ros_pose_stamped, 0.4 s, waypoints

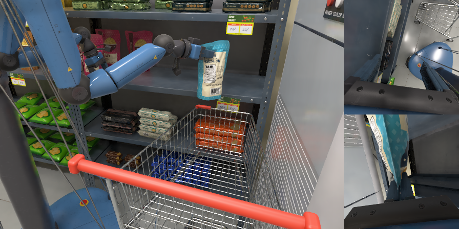R 650 -170 1108, 96 10 -25, -10 99 -1, 6. L 309 231 942, 30 -13 -94, -65 -75 -10, 94. Camera 67 -927 1323, 42 78 -46, 88 -48 0
right_pose: {position: {x: 0.6496, y: -0.1697, z: 1.1085}, orientation: {x: -0.042, y: 0.790, z: 0.029, w: 0.611}}
right_gripper: {position: 0.0059}
left_pose: {position: {x: 0.3092, y: 0.2311, z: 0.9422}, orientation: {x: 0.922, y: -0.351, z: 0.166, w: 0.006}}
left_gripper: {position: 0.0940}

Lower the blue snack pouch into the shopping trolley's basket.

right_pose: {position: {x: 0.5999, y: -0.2910, z: 1.0543}, orientation: {x: -0.095, y: 0.791, z: 0.070, w: 0.600}}
right_gripper: {position: 0.0046}
left_pose: {position: {x: 0.3090, y: 0.2311, z: 0.9422}, orientation: {x: 0.922, y: -0.351, z: 0.166, w: 0.006}}
